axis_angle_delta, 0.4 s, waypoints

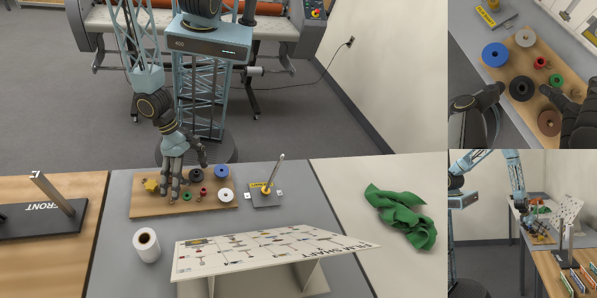R 627 107 44, 23 50 -83, 90 -43 -1, 69, tips 0 -47 176, 30 125 157, 0 45 178, -30 124 157. Base. Camera 1073 194 701, -66 0 -75, -13 99 11

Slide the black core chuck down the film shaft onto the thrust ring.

position: 0.0 0.0 -1.0; rotation: -0.31 -0.27 -0.91 0.1; gripper: 6.8; thumb: 0.0 0.0 -0.1; index: 0.0 0.1 0.0; middle: 0.0 0.0 0.0; ring: 0.0 0.0 0.1
base: 0.0 0.0 0.0
